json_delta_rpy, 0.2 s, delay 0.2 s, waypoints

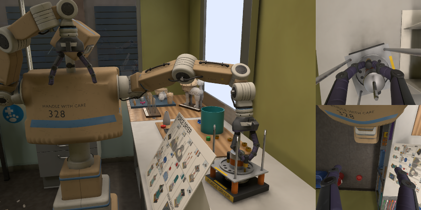R 281 45 425, 0 0 -100, 0 100 0, 126, tips 0 -74 146, 0 74 147. L 431 640 143, 20 1 -98, 2 -100 -1, 11, tips 0 15 146, 0 -13 146. Base. Camera 1251 188 576, -95 16 -26, 17 99 -2

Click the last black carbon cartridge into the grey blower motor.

{"right": {"position": {"x": -0.2, "y": -0.2, "z": 0.2}, "rotation": {"roll": 0.1, "pitch": 0.2, "yaw": -0.1}}, "left": {"position": {"x": -0.3, "y": 0.3, "z": -10.6}, "grip": 0.00, "thumb": {"thumb_x": 0.0, "thumb_y": -14.8, "thumb_z": -6.1}, "index": {"index_x": 0.0, "index_y": 21.7, "index_z": -10.4}}, "base": {"forward": -0.7, "left": 0.1, "turn_left": 0.0}}
